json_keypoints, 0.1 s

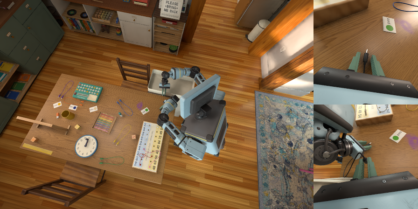R 505 -158 139, -29 64 -71, 91 42 0, 11. L 457 -33 16, 40 59 -70, 83 -56 0, 32. Base. Camera 340 419 1417, 13 -32 -94, -89 -46 4
{"right": {"points": [539.9, -235.2, 223.6, 490.4, -164.7, 138.6, 518.7, -151.7, 138.6]}, "left": {"points": [408.5, -103.6, 99.6, 478.2, -47.3, 15.7, 435.4, -18.3, 15.5]}, "base": [0.0, 0.0, 0.000]}

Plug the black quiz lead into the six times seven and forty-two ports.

{"right": {"points": [540.4, -235.2, 223.6, 495.8, -162.4, 138.6, 514.2, -154.0, 138.6]}, "left": {"points": [407.7, -106.5, 100.4, 464.2, -42.3, 15.7, 447.7, -31.0, 15.6]}}
